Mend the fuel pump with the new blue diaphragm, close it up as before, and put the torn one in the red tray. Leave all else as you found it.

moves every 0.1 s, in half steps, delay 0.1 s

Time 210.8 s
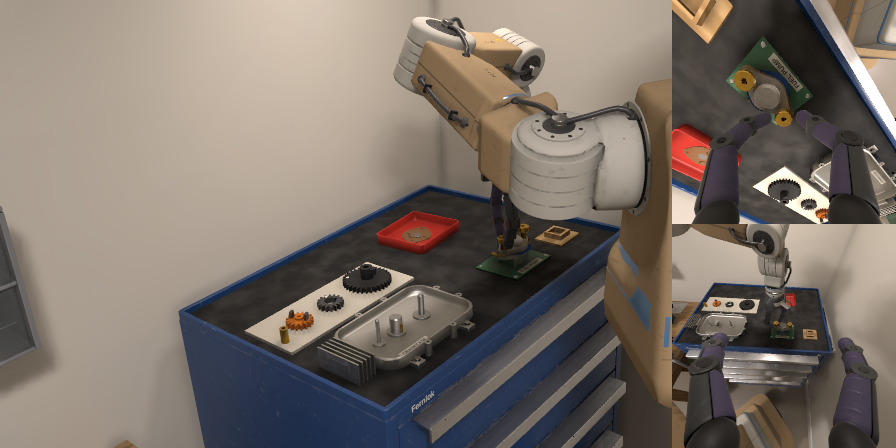C523 R611578519437550559568500573126t500426646i500574647e698508474 L559643556500600500509500400028t500522646i500477646e529556515

hold
Li500505500
Lt500495500i500505500
Li500505500
Lt500500501i500501500
Lt500494497i500510496
Lt500487494i500520491
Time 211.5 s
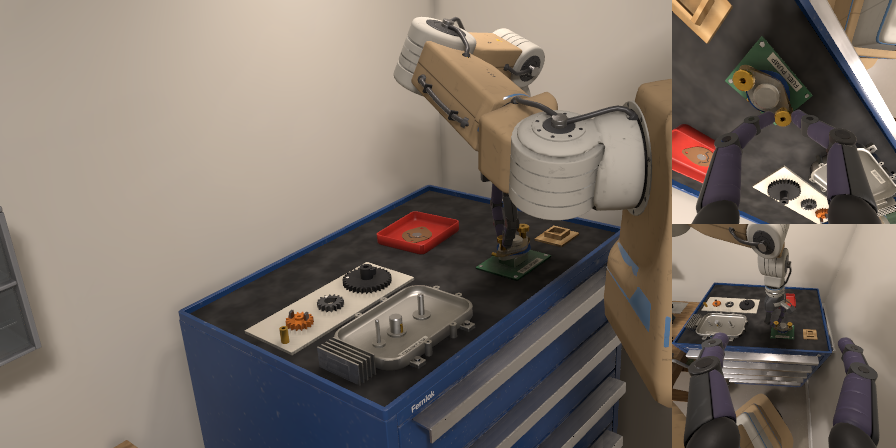C523 R611578519437550559568500573126t500426646i500574647e698508474 L559643556500600500509500400017t500516646i500482647e529556515

L500498498500502500500t500482491i500527487
L500496498500518500500
L500496498500542500500t500483492e506488498
L502496498502576500500
L502496496502602500500
L502496498500616500500
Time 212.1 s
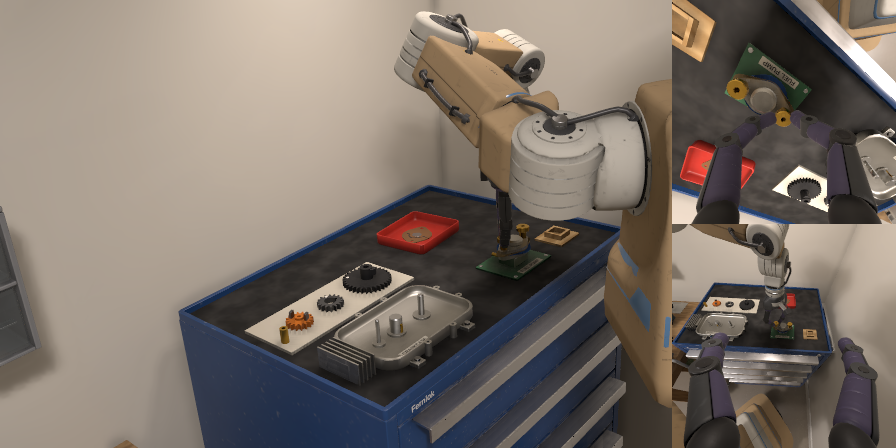C523 R611578519437550559568500573126t500426646i500574647e698508474 L559643556500600500479500402014t500515645i500484646e530554515

L502496498500618500500
L502496498500618500500
L502496498500620500500e510496502
L502496498500620500500
L502496498500620500500e504504502
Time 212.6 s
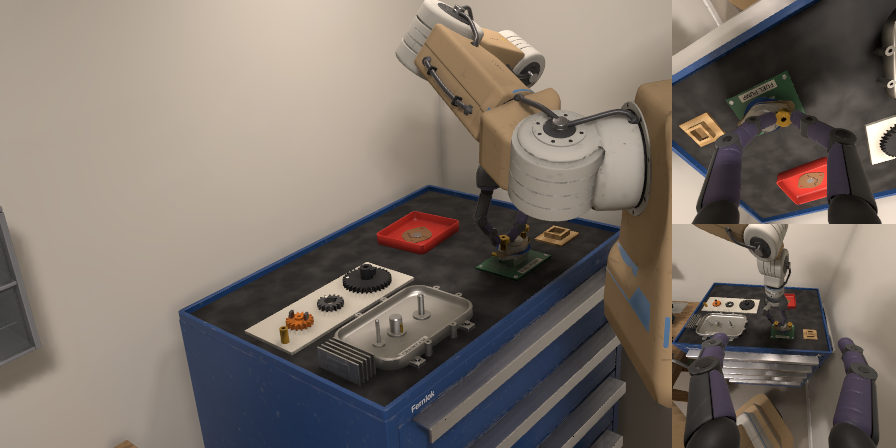C523 R610578519437550559568500573126t500426646i500574647e698508474 L559643556500600500404500471014t500515645i500484646e531551514

L504496496500620500500
L504496496500620500500e504502502
L504496496500620500500e502504502
L504496496500618500500
L504496496500618500500e506502502
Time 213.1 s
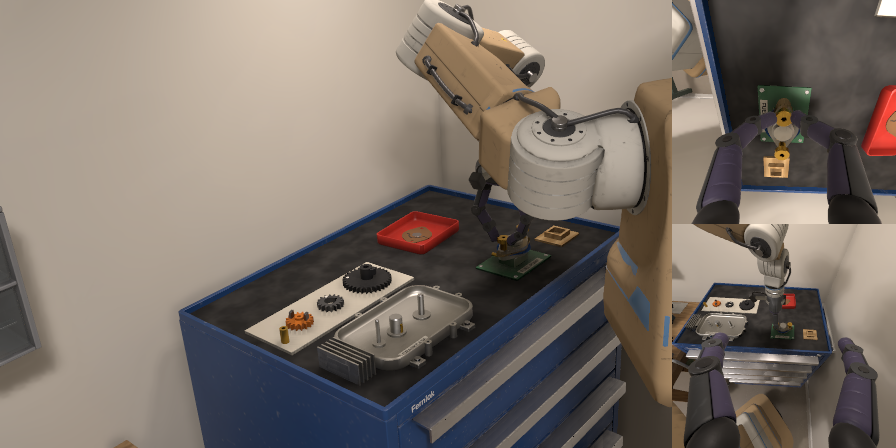C523 R610578519437550559568500573126t500426646i500574647e698507474 L559643557500600500430500572014t500515645i500485646e531551514

L504496496500618500500e500508502
L502496496500622500500
L502496496500620500500e502500500
L504496494500618500500e502504502
L502496494500618500500
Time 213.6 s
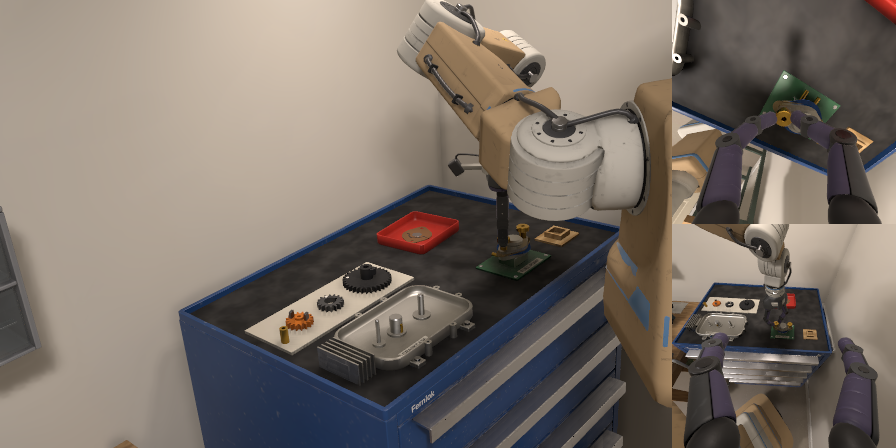C523 R611578519437550559568500573126t500426646i500574647e698508474 L559643557500600500531500595014t500515645i500485646e531551514

L502496494500620500500e502504502
L502496494500618500500
L502496494500620500500e502506502
L502496494500622500500e502506502
L502496496500618500500
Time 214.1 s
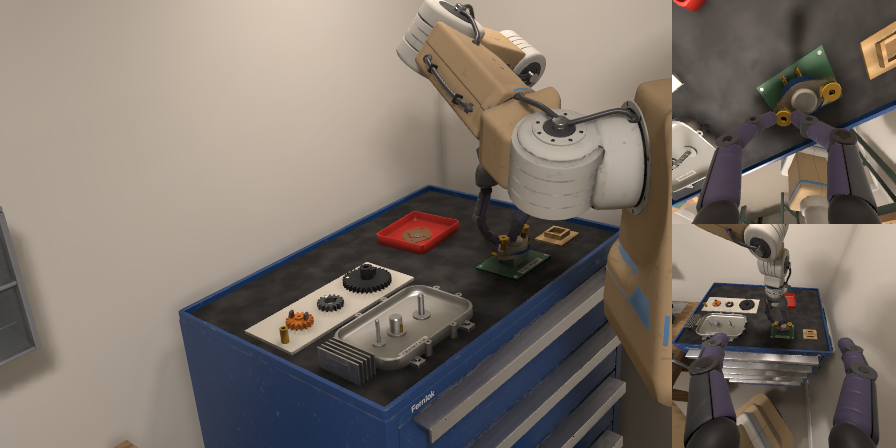C523 R611578519437550559568500573126t500426646i500574647e698508474 L559643557500600500599500517014t500515645i500484646e531551514

L502496496500610500500
L500496494500572500500
L500496496500526500500
hold
hold
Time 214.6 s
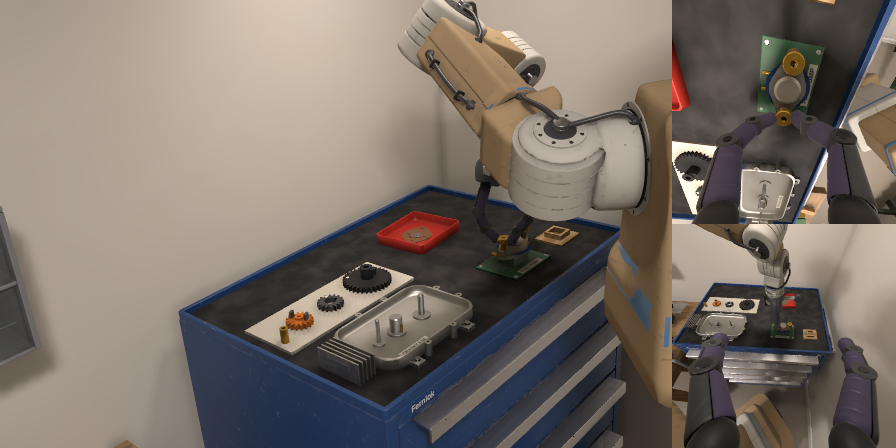C523 R611578519437550559568500573126t500426646i500574647e698508474 L559643557500600500584500445014t500515645i500484646e532549514

hold
hold
L500496496500498500500t500491496i500513495
L500496496500494500500t500499500i500501500
L500494496500480500500t500502500i500498500
L500494496500460500500t500504500i500496500
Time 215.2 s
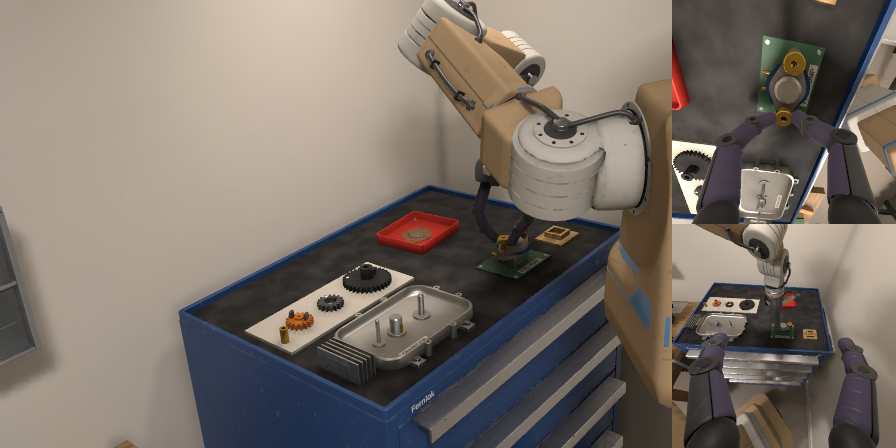C523 R611578519437550559568500573126t500426646i500574647e698508474 L559643557500600500586500448017t500517646i500483646e532549514

L500496496500426500500
L502496496500398500500
L502496498500384500500t500502500
L502496498500382500500t500502500i500498500
L502498498500380500500
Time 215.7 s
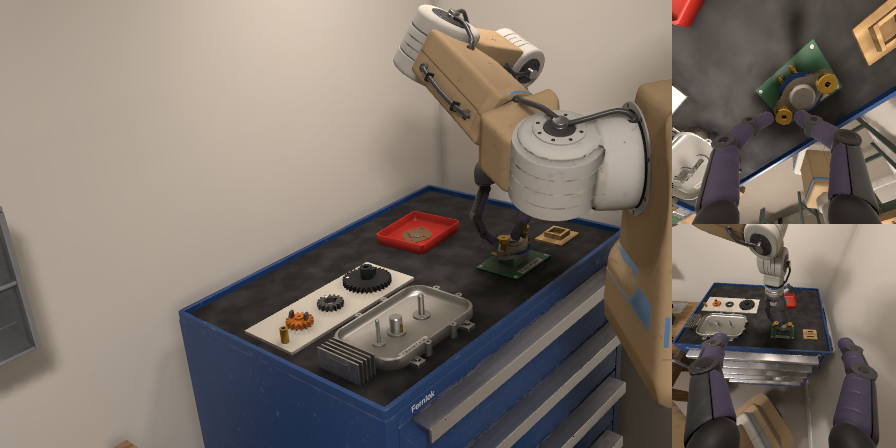C523 R611578519437550559568500573126t500426646i500574647e698508474 L559642557501600500597499525024t500521646i500480646e530553514

L502498496500380500500e504508504
L502496496498382500500t500501500e508498502
L502496496500382500500e506500502
L502498496500382502500e506502502
L502498496500380500500e508498502
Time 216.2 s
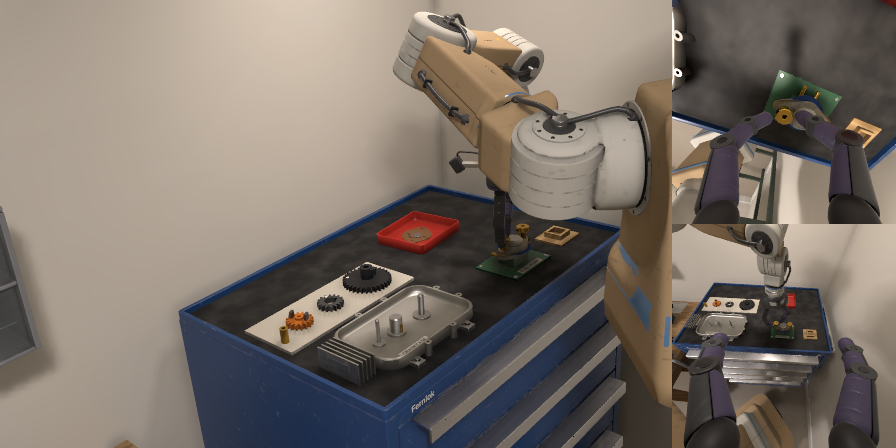C523 R611578519437550559568500573126t500426646i500574647e698508474 L559642556500600500523500597027t500522646i500478646e529555515

L502496498500380500500
L502496498500380500500e506502502
L500498496500382500500e506500502
L502496496500382500500e508498502
L502496496500382500500
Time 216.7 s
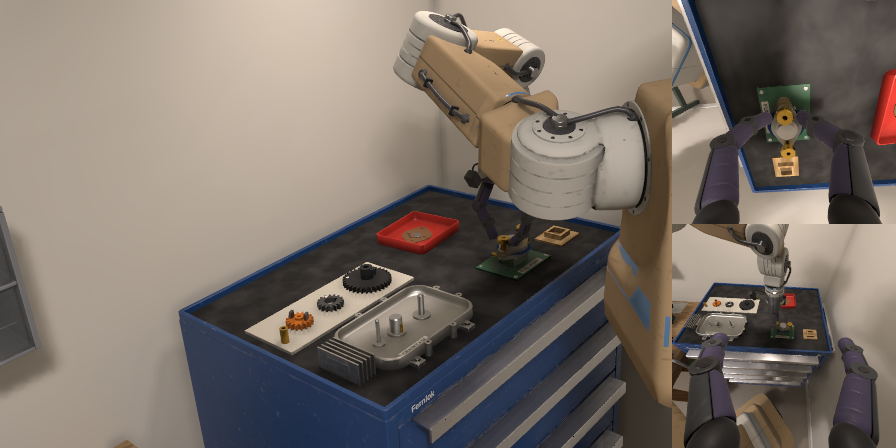C523 R611578519437550559568500573126t500426646i500574647e698508474 L559642556500600500424500565027t500522646i500478646e529554515

L502496498500382500500e504504502
L500498498500382500500e506500502
L502498498500380500500e506500502
L502498496500382500500e502500500
L500498496500378500500
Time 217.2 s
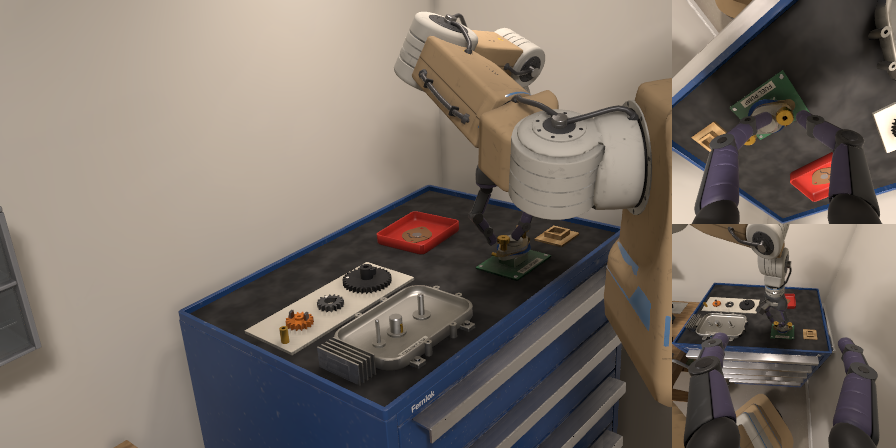C523 R611578519437550559568500573126t500426646i500574647e698507474 L559642557500600500407500464027t500522646i500478646e530555515

L500498496500382500500e504502502
L502498498500382500500e508498502
L502498498500382500500e504498500
L502498496500388500500
L500496496500428500500
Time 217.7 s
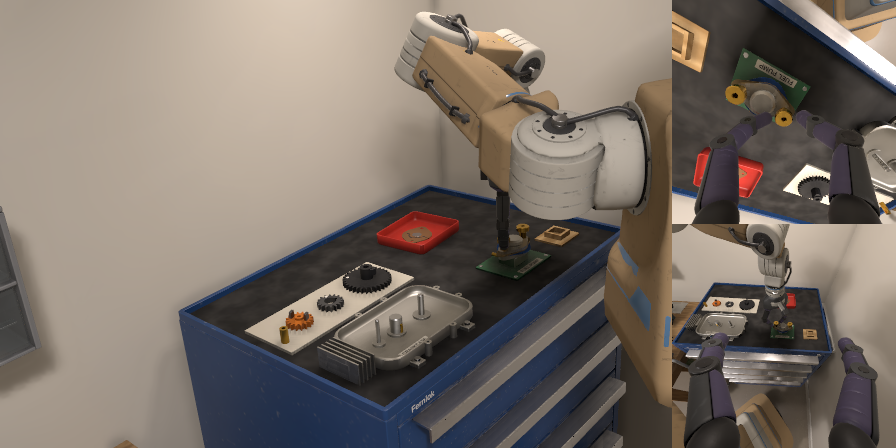C523 R611578519437550559568500573126t500426646i500574647e698508474 L559643556500600500487500401027t500522646i500478646e530555515

L500498496500474500500
hold
hold
Lt500496500i500504500
L502496498
Lt500496500i500504500
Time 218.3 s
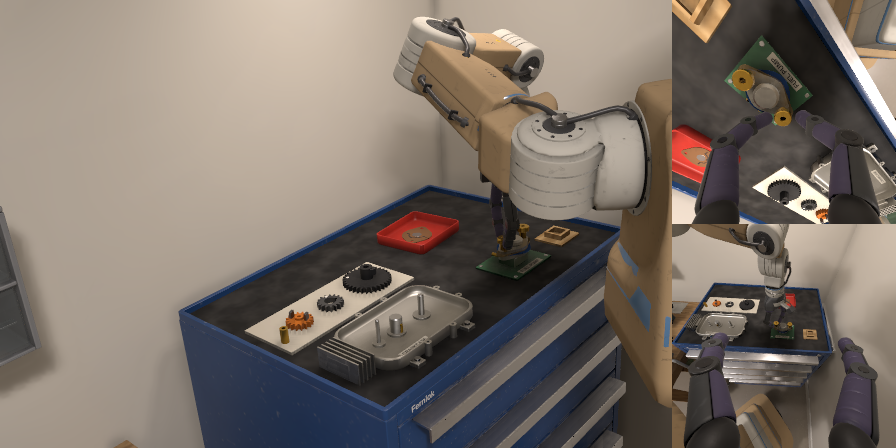C523 R611578519437550559568500573126t500426646i500574647e698508474 L559643556500600500509500400024t500521646i500480646e529556515

L502496498t500496500i500504500
Lt500496500i500504500
Lt500498500i500499500
Lt500495498i500509497
Lt500488495i500519492
L502496498500502500500t500483492i500527487
L502496498500518500500
L500496498502540500500t500482492
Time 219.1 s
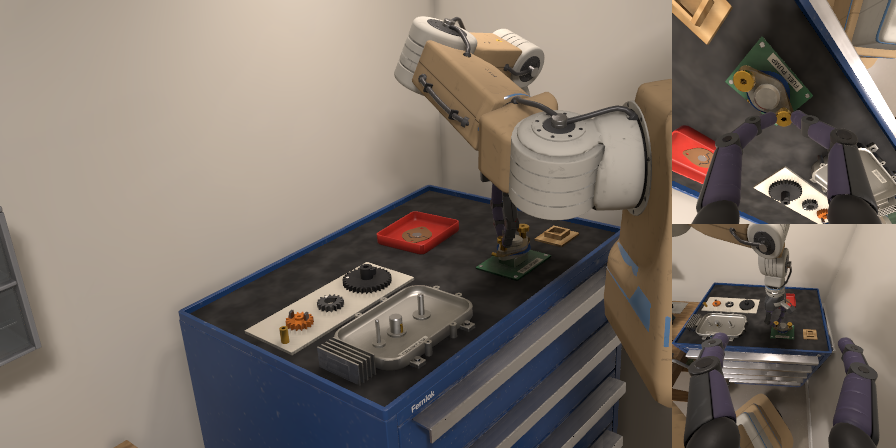C523 R611578519437550559568500573126t500426646i500574647e698508474 L559643557500600499507499400015t500516645i500485646e529556515

L502496496502574500500e508484498
L502496496500602500500
L502496498500616500500
L502496498500618500500
L502496498500622500500
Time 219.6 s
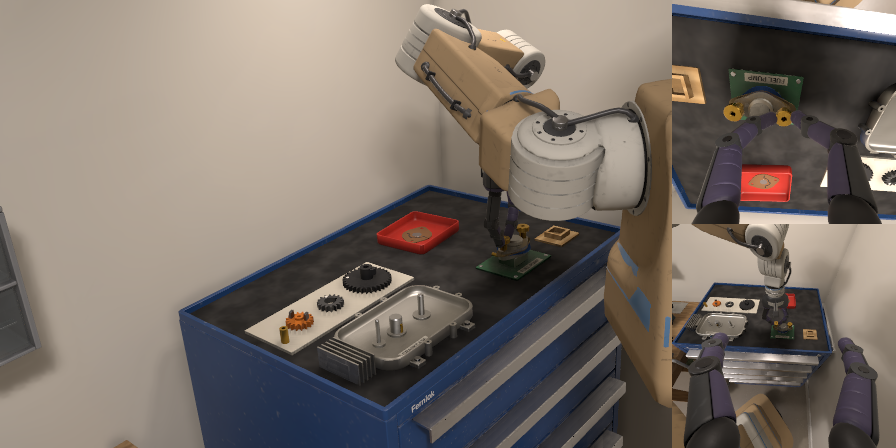C523 R611578519437550559568500573126t500426646i500574647e698508474 L559643557500600500433500426014t500516645i500485646e530553514

L502496498500622500500e506496500
L502496498502620500500
L504496498502618500500e502504502
L504496498500618500500
L504496498500620500500e508504504
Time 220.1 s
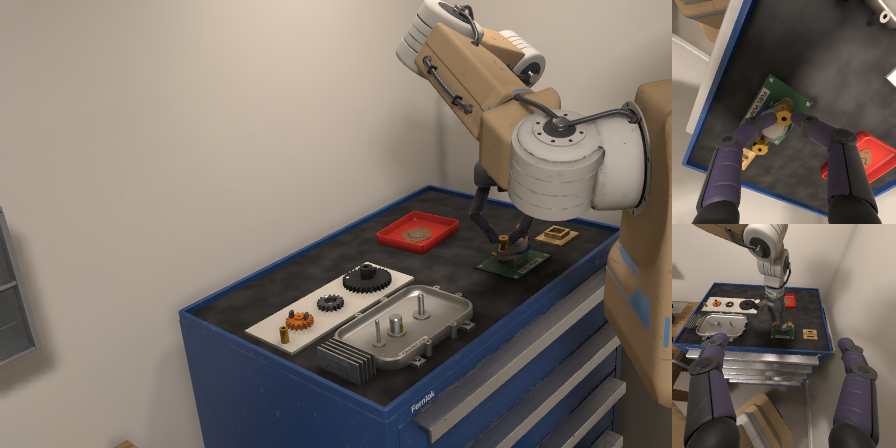C523 R610578519437550559568500573126t500426646i500574647e698508474 L559643557500600500403500525014t500516645i500485646e531551514

L504496498500618500500e502506502
L504496498502620500500
L504496498502618500500e504502502
L504496498500620500500e504508504
L504496496500620500500
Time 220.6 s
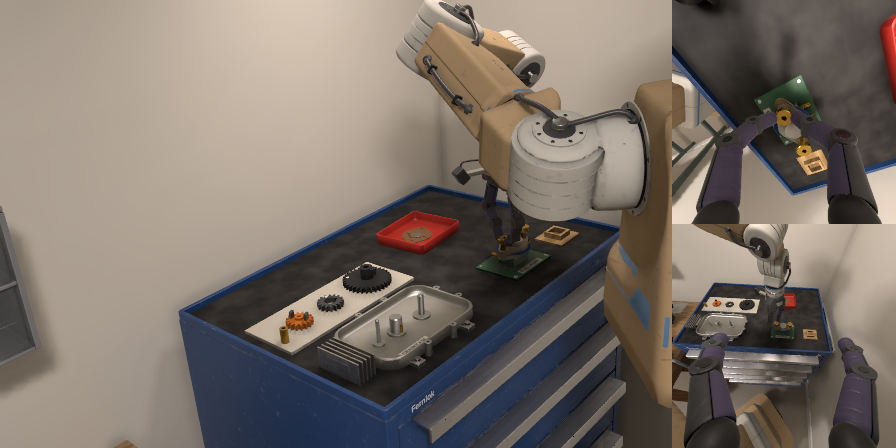C523 R610578519437550559568500573126t500426646i500574647e698508474 L559643557500600500477500597014t500516645i500485646e531551514

L504496496500620500500e504502502
L504496496500618500500e502504502
L504496496500620500500e504504502
L502496496502618500500e504502502
L502496496502620500500
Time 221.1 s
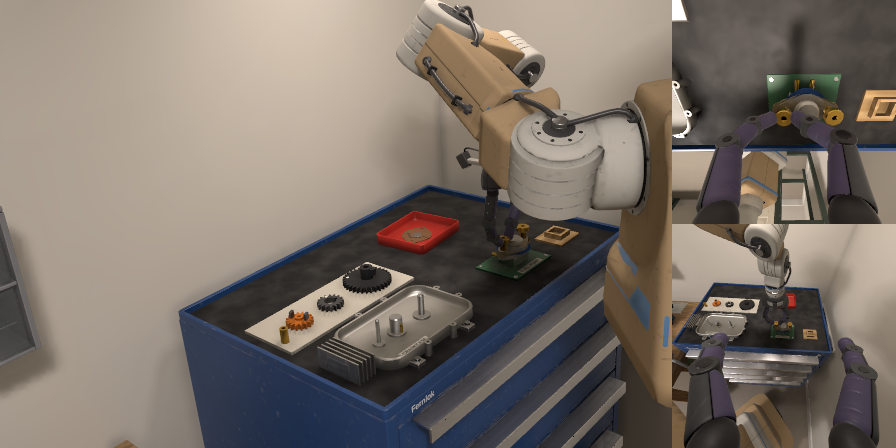C523 R610578519437550559568500573126t500426646i500574647e698508474 L559643557500600500575500566014t500515645i500485646e531551514

L502496496500620500500e504502502
L502496496500620502500e504508504
L502496496500620500500
L502496496500612500500
L502494496500572500500
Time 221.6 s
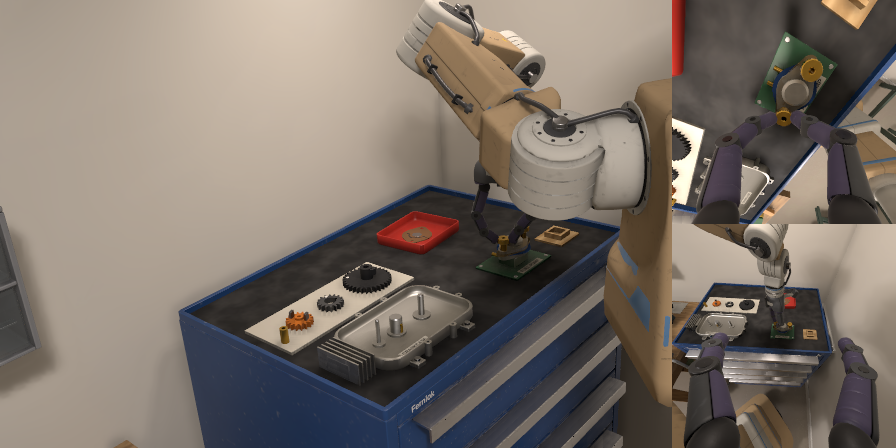C523 R611578519437550559568500573126t500426646i500574647e698508474 L559643557500600500594500466014t500515645i500485646e531551514

hold
L502496498
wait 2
Lt500487494i500519492
L502496496500496500500t500495498i500507498
L502494496500480500500t500501500i500499500
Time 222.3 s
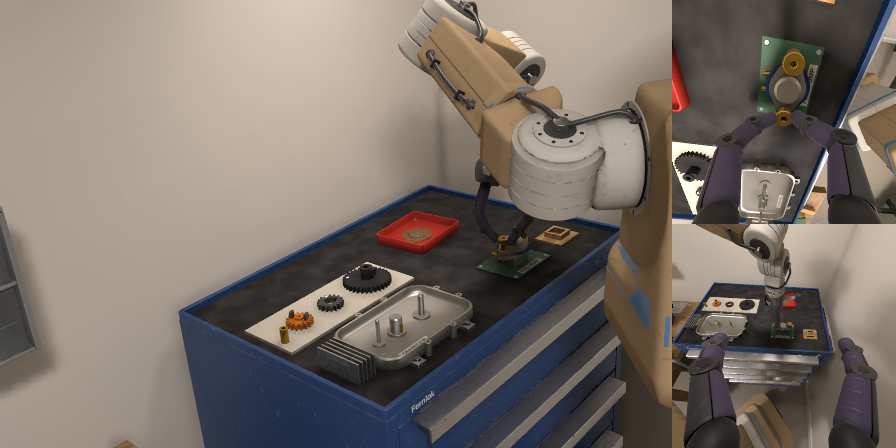C523 R611578519437550559568500573126t500426646i500574647e698508474 L559643557500600500584500446014t500516645i500485646e532549514

L502494496500460500500t500503500i500497500
L502496498500426500500t500504500i500497499
L502496498500398500500
L500496496500386502500
L500496496500382500500t500501500
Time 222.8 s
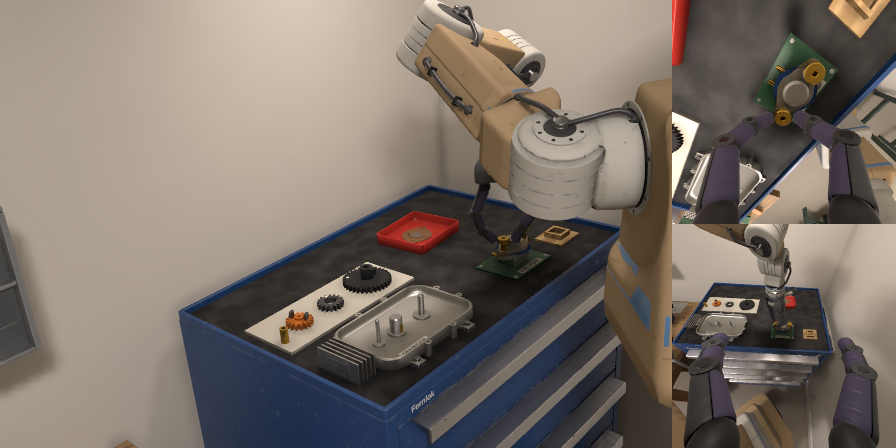C523 R611578519437550559568500573126t500426646i500574647e698508474 L559642557501600500600499494023t500520646i500480646e531552514

L502496496500382500500t500501500i500499501
L500498496500380500500t500502500i500498501e504510504
L502498498500382500500e508498502
L502496498500378500500
L502496496500380500500e506500502
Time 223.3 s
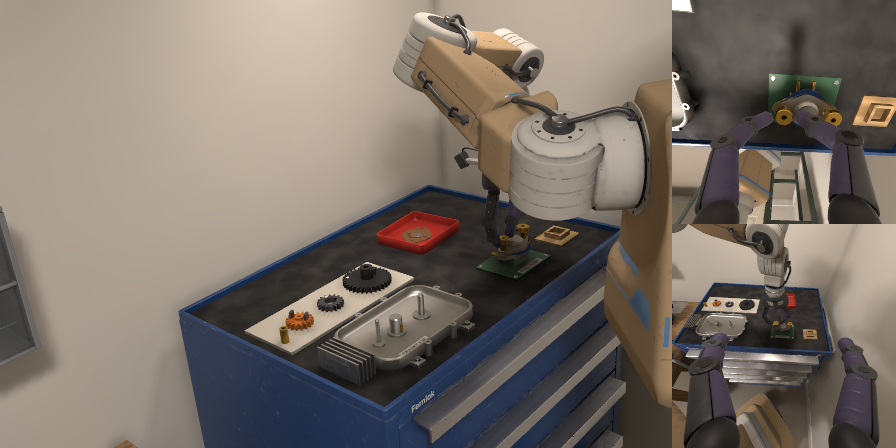C523 R611578519437550559568500573126t500426646i500574647e698508474 L559642557500600500553500585026t500522646i500479646e529555515

L500498496500382500500e510496502
L502496496500380500500
L502496496500380500500e506502502
L500498496500380500500
L502498498500382500500e508498502
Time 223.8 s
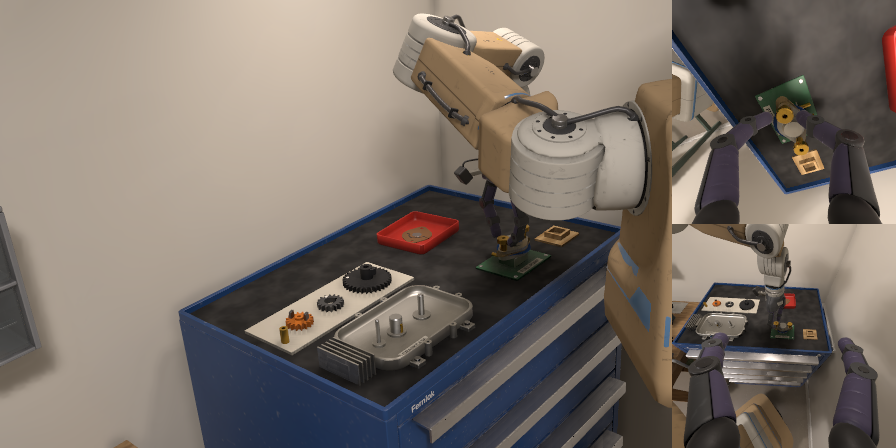C523 R611578519437550559568500573126t500426646i500574647e698508474 L559642557500600500449500586027t500522646i500479646e529555515

L502498498500380500500e508496502
L502496496500380500500e506500502
L500496496500380500500e504504502
L500496496500382500500e504504502
L502496498500382500500e504498500
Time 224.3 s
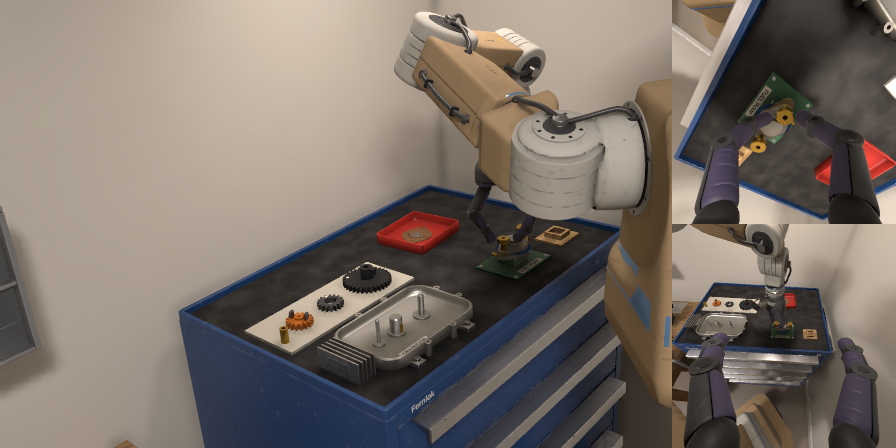C523 R611578519437550559568500573126t500426646i500574647e698508474 L559642557500600500400500495027t500522646i500478646e530555515

L502498498500378500500
L502498496500380500500e504502502
L500500496500382500500e502500500
L500498496500382500500e502500500
L500498496500388500500
